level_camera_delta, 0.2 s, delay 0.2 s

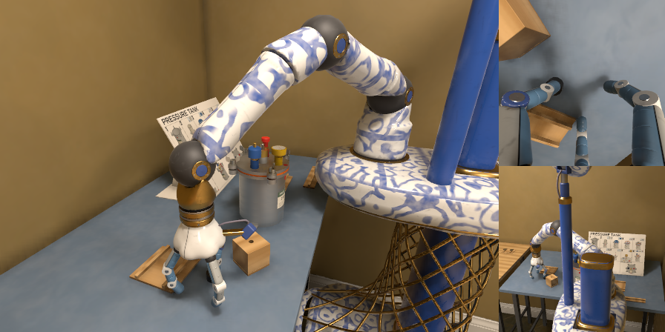R -88 422 424, 1 100 0, -40 0 -92, 75, tips 0 -45 147, 39 22 146, -39 23 147. Base. Camera 453, 0 38 93, 100 0 0

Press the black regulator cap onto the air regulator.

R507502495499500500501t500500501i500500500m500500500 B500500500
